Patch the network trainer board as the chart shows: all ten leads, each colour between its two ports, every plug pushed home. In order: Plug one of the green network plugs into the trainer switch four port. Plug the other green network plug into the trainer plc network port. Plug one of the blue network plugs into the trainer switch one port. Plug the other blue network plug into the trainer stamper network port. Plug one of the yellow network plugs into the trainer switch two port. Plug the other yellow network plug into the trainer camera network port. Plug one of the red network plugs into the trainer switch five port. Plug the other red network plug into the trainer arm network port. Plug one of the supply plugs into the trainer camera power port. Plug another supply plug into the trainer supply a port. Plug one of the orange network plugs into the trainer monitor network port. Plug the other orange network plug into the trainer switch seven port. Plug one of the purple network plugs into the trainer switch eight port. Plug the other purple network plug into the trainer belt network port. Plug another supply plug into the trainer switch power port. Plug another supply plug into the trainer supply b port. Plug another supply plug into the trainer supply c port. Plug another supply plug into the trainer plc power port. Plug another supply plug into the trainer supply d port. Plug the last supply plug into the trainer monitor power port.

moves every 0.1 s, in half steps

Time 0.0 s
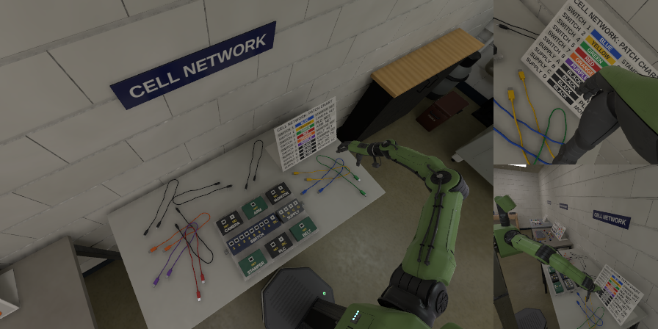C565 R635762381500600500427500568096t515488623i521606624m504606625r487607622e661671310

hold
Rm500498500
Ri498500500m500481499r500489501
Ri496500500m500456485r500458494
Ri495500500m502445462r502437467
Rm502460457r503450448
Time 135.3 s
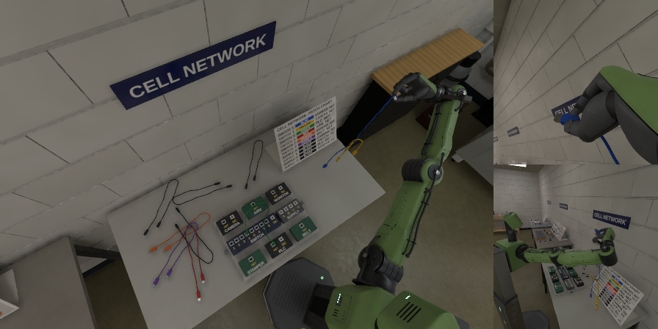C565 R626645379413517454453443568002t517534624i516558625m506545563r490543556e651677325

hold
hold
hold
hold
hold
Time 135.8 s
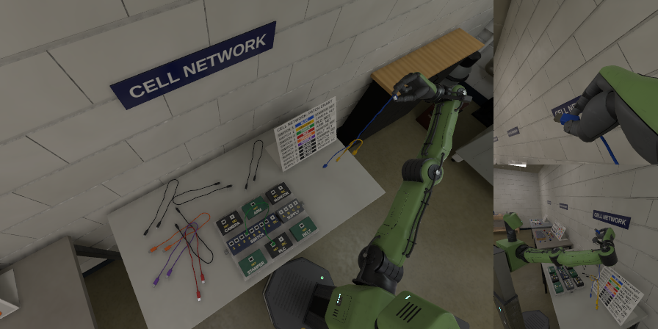C565 R626645379413517454453443568002t518534624i516558625m506545563r490543556e651677325

hold
hold
hold
hold
Rt501529487
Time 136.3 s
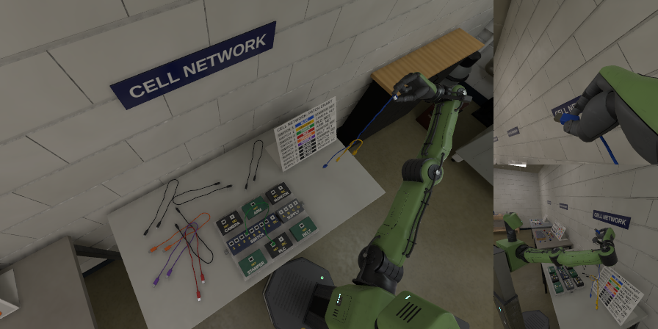C565 R626645379413517454453443568002t518534624i516558625m506545563r490543556e651677325

hold
hold
hold
hold
hold
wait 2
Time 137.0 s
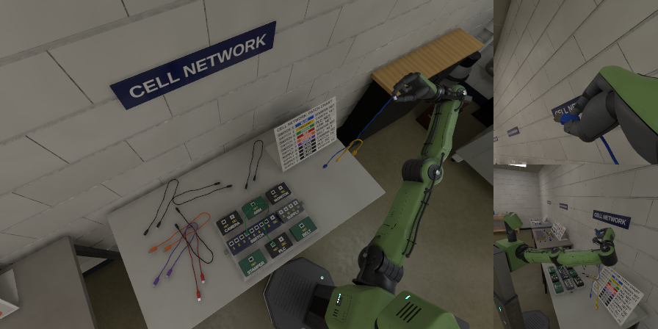C565 R626645379413517454453443568002t518534624i516558625m506545563r490543556e651677325

hold
hold
hold
hold
hold
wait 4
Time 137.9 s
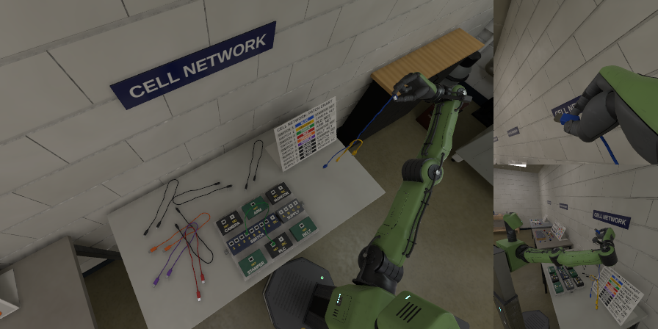C565 R626645379413517454453443568002t518534624i516558625m506545563r490543556e651677325

hold
hold
hold
Rt500529487i506471485
hold
hold
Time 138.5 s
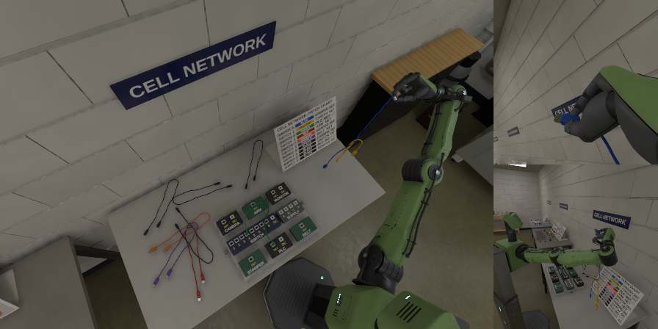C565 R626645379413517454453443568002t516534624i516558625m506545563r490543556e651677325

hold
hold
hold
hold
hold
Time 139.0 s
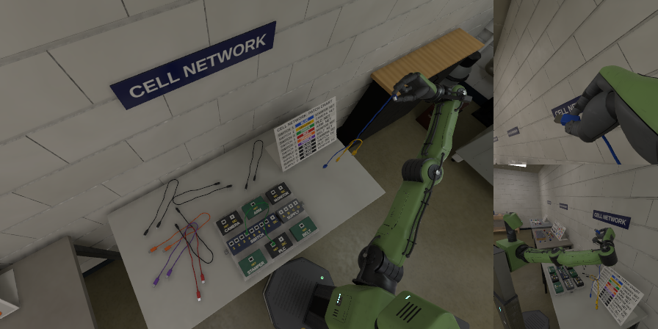C565 R626645379413517454453443568002t516534624i516558625m506545563r490543556e651677325

hold
hold
hold
hold
R497604508493480503500
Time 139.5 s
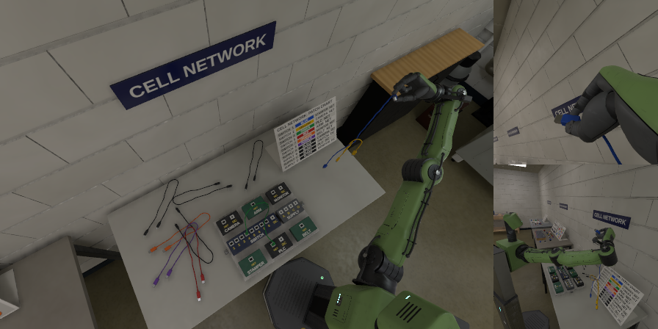C565 R626647379413517453452444567002t515535624i516558625m506545563r490543556e651677325

R495676508490468508500
R498546511496492502500
R504388498506520494500
R500464481505504496500
R491604477497480505500
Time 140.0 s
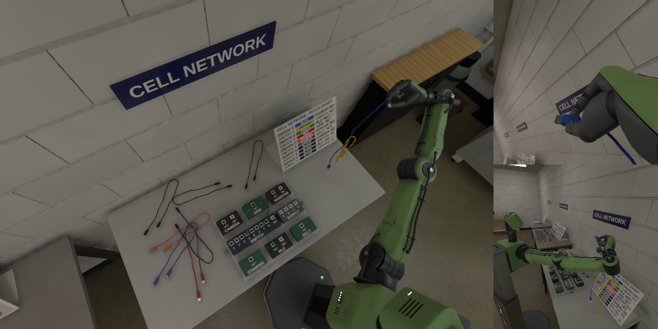C565 R627659380417514446448444565002t515535624i516558625m506545563r490543556e650682327

R487528491499496502500
R495374497506522494500
R507368490507522493500t504529487
R508442484504510498500
hold
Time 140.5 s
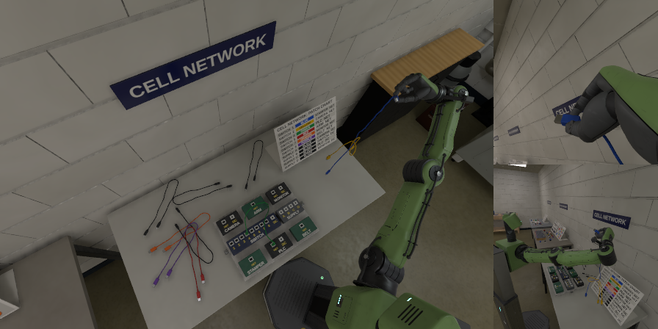C565 R626644378413518454453443568002t515534624i516558625m506545563r490543556e651677325

Rt503522491i504478490
Rt503523491i505477490
Rt503526489i504474488
Rt504529487i506471486
hold
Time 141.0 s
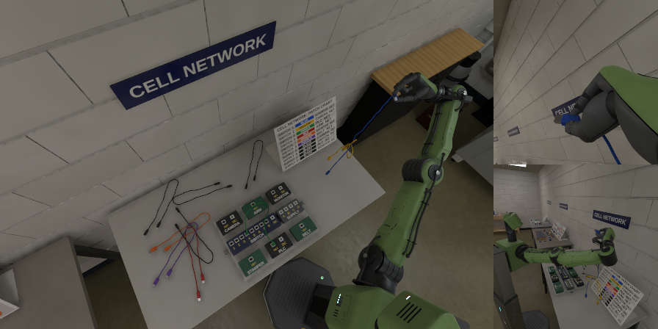C565 R626645379413517454453444568002t516534624i516558625m506545563r490543556e651677325

hold
Ri506471485
hold
hold
hold
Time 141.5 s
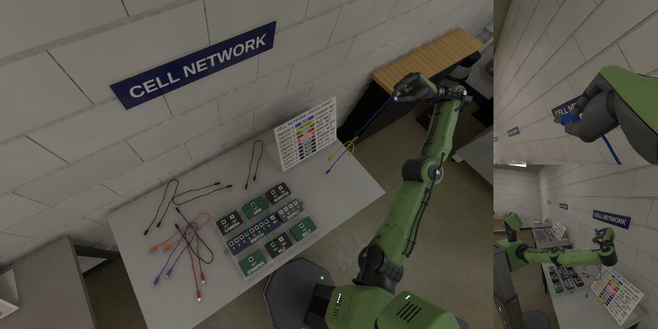C565 R626645379413517454453444568002t516534624i516558625m506545563r490543556e651677325

hold
hold
hold
hold
hold
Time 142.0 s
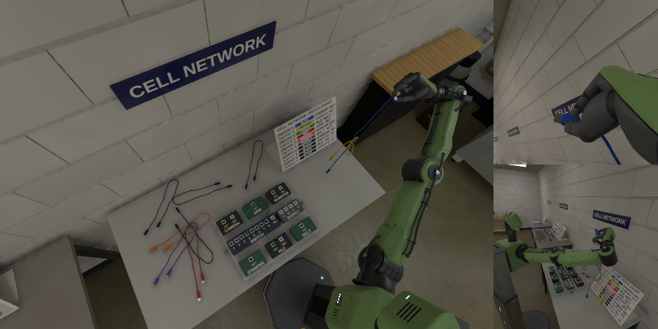C565 R626645379413517454453444568002t517534624i516558625m506545563r490543556e651677325

hold
hold
hold
hold
hold
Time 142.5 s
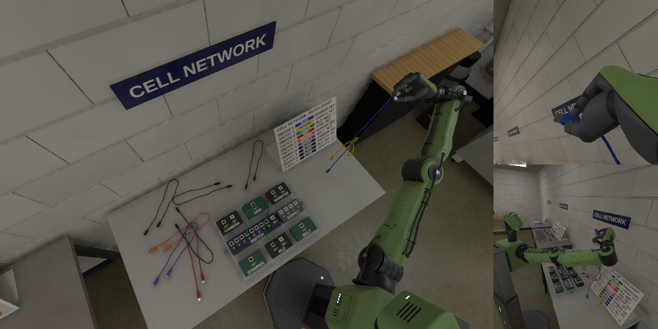C565 R626645379413517454453444568002t517534624i516558625m506545563r490543556e651677325

hold
hold
hold
hold
hold
hold
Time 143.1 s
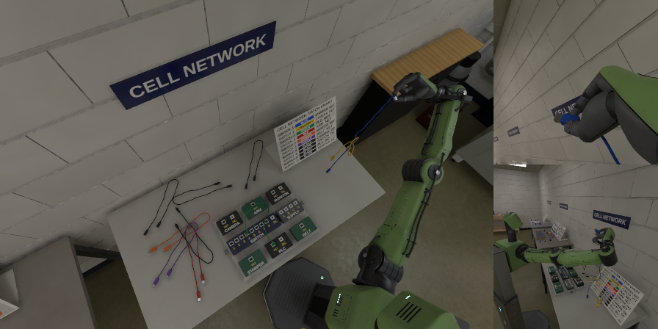C565 R626645379413517454453444568002t517534624i516558625m506545563r490543556e651677325

hold
hold
hold
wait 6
Rt501529487
hold
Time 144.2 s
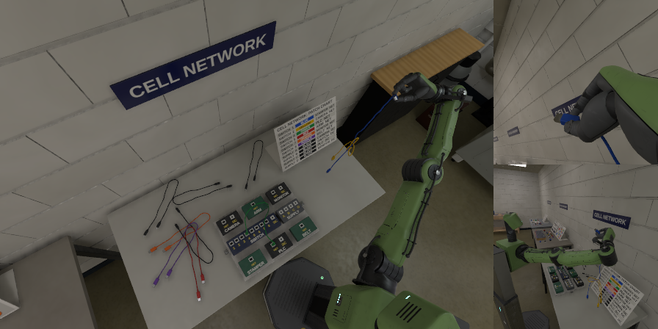C565 R626645379413517454453444568002t517534624i516558625m506545563r490543556e651677325

hold
hold
hold
hold
hold
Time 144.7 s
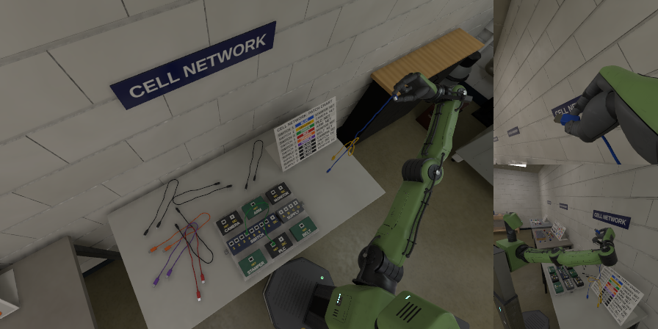C565 R626645379413517454453444568002t516534624i516558625m506545563r490543556e651677325

hold
hold
hold
hold
hold
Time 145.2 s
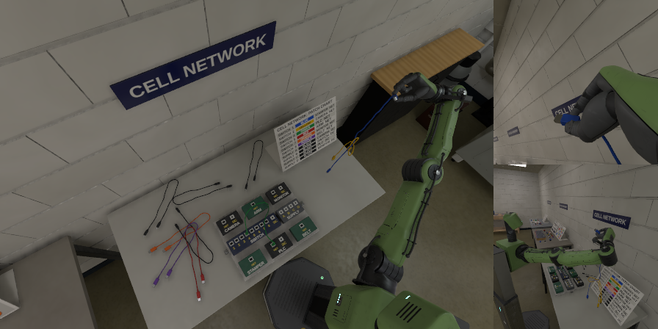C565 R626645379413517454453444568002t516534624i516558625m506545563r490543556e651677325

hold
hold
hold
hold
hold
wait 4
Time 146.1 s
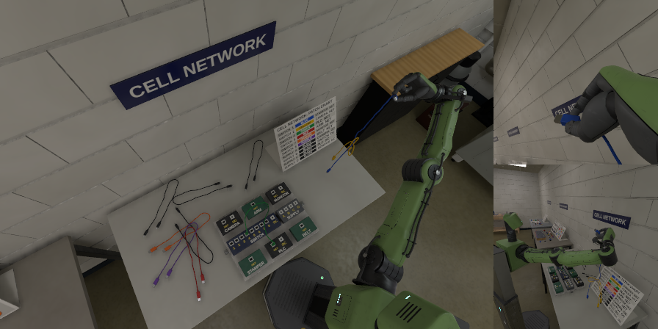C565 R626645379413517454453444568002t516534624i516558625m506545563r490543556e651677325

hold
hold
hold
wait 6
Rt504529487
hold
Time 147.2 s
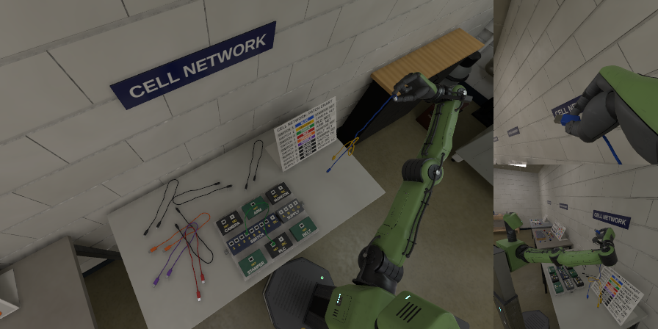C565 R626645379413517454453444568002t516534624i516558625m506545563r490543556e651677325

hold
hold
hold
hold
hold
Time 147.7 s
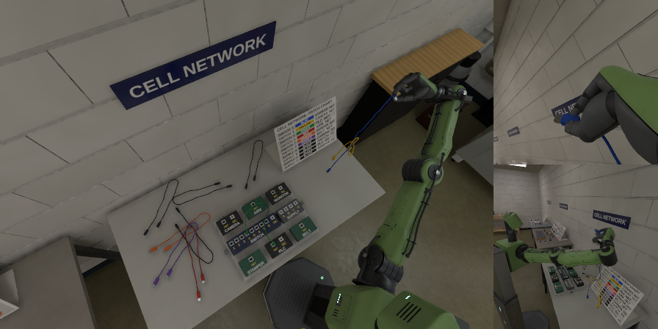C565 R626645379413517454453444568002t516534624i516558625m506545563r490543556e651677325

hold
hold
hold
hold
hold
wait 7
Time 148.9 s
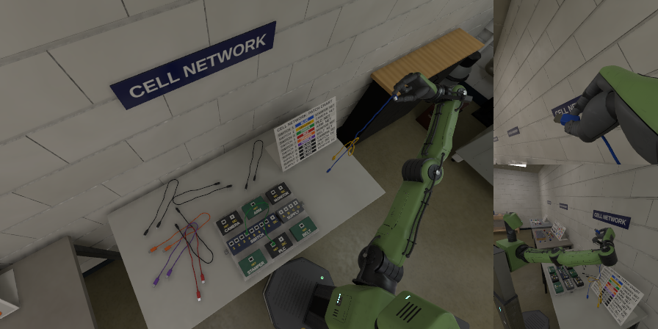C565 R626645379413517454453444568002t517534624i516558625m506545563r490543556e651677325

hold
hold
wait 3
R446472476508484498500
R410456458514472500500
R477488487503494499500
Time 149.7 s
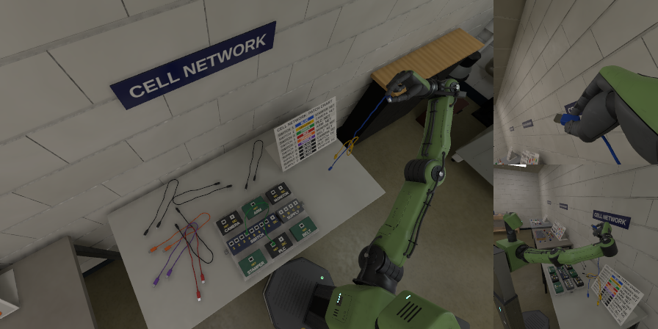C565 R615640374419521445445440559002t517534624i516558625m506545563r490543556e652677324

R556526525490518501500
R519506508497504501500
R448474473510482499500
R482492491503496499500t502526489i505474488
R548524522493518500500t502528488i505473487
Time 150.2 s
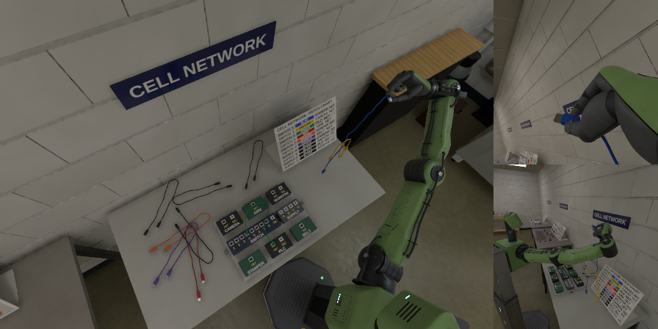C565 R619642376416519449448442563002t517534624i516558625m506545563r490543556e652677324

R513506506497504501500t502526489i505474488
R450474474509482501500t502528488i505472486
R487494494503496499500t502526489i505474487
R559530527491520499500t502528488i505472486
R566530527490520501500t503529487i506471485
